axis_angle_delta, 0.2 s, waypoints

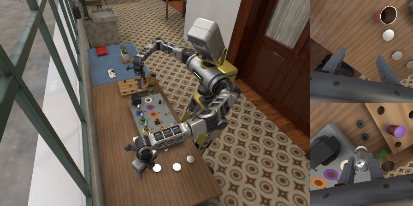R 391 -321 158, 0 0 -100, -45 -89 0, 27. L 592 363 193, 0 0 -100, -90 -44 0, 68. Base. Camera 697 768 1020, -27 -68 -69, -92 38 -2

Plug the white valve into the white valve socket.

right position: -1.1 3.2 0.5; rotation: 0.03 0.01 -1.00 14.5; gripper: 0.0
left position: 0.0 0.0 0.0; rotation: -0.04 -0.03 -1.00 0.5; gripper: 6.9
